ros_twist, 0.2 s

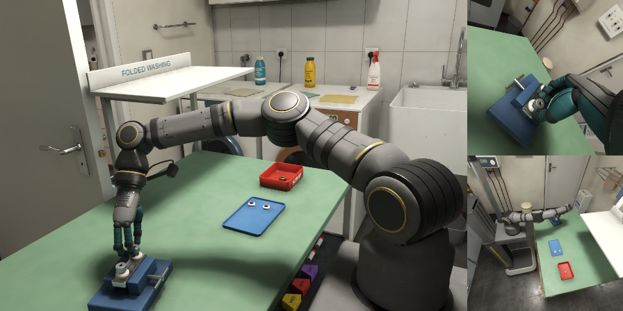R 538 102 87, 2 -1 -100, -33 95 -1, 24, tips 13 21 104, 20 57 106, 5 58 105. Base. Camera 35 534 512, 48 -80 -36, -87 -49 -6

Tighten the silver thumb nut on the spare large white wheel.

twist: {linear: {x: -0.002, y: 0.003, z: -0.001}, angular: {x: 0.00, y: 0.02, z: 0.41}}
gripper: {position: 0.015}
thumb: {thumb_x: 0.000, thumb_y: 0.007, thumb_z: 0.000}
index: {index_x: 0.000, index_y: -0.016, index_z: 0.000}
middle: {middle_x: 0.000, middle_y: -0.012, middle_z: 0.000}
cmd_vel: {linear: {x: 0.000, y: 0.000}, angular: {z: 0.00}}
